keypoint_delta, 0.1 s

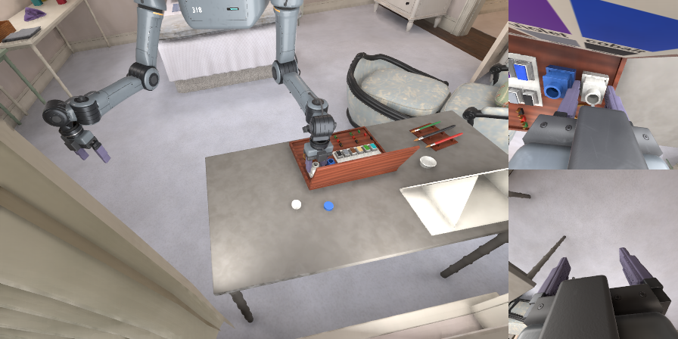R -682 622 649, 0 100 0, -97 0 23, 94. L 181 738 634, 0 100 0, -98 0 -20, 48. Base. Camera 789, -7 75 65, 100 9 0

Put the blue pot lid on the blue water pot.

R500500500 L498479499501500498500500500 B500500500
